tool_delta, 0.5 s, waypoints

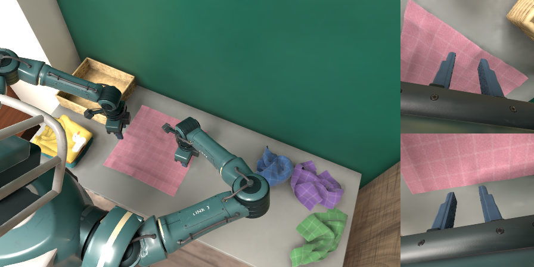R 3 1061 481, 0 100 0, 37 0 93, 36. L -240 1058 586, 1 100 0, 8 0 100, 37. Base. Camera 1911, 4 88 48, 100 -5 0

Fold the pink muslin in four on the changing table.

R500526528500500500500 L493524528500500536500 B500500500
